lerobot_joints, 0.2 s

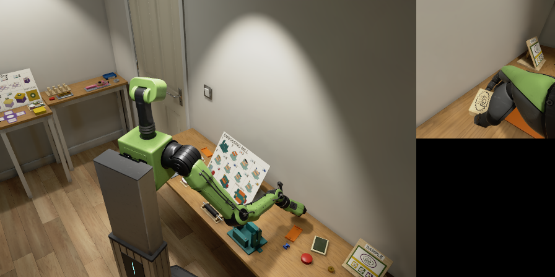R joints 7 37 70 -48 99, 517 -546 67, 49 4 -87, 10 -99 1, 35, tips 15 11 125, 15 78 125, 6 44 64, -10 42 56. Torso joints 818. Base. Camera -782 -818 1390, 70 44 -56, 52 -85 -2
{"j1.pos": 7.0, "j2.pos": 37.3, "j3.pos": 69.7, "j4.pos": -48.1, "j5.pos": 99.3, "grip.pos": 37, "thumb_x.pos": 14.9, "thumb_y.pos": 10.7, "thumb_z.pos": 124.6, "index_x.pos": 15.3, "index_y.pos": 77.8, "index_z.pos": 125.4, "middle_x.pos": 6.2, "middle_y.pos": 43.9, "middle_z.pos": 63.5, "ring_x.pos": -10.1, "ring_y.pos": 42.1, "ring_z.pos": 56.2, "t1.pos": 818.2, "forward.pos": 0.0, "left.pos": 0.0, "turn_left.pos": 0.0}

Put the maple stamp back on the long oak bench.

{"j1.pos": 5.8, "j2.pos": 40.1, "j3.pos": 69.0, "j4.pos": -51.3, "j5.pos": 105.5, "grip.pos": 21, "thumb_x.pos": 16.2, "thumb_y.pos": 35.1, "thumb_z.pos": 120.5, "index_x.pos": 17.7, "index_y.pos": 53.8, "index_z.pos": 120.4, "middle_x.pos": 6.2, "middle_y.pos": 44.7, "middle_z.pos": 63.0, "ring_x.pos": -10.1, "ring_y.pos": 42.8, "ring_z.pos": 55.6, "t1.pos": 818.2, "forward.pos": -0.1, "left.pos": 0.0, "turn_left.pos": 0.0}
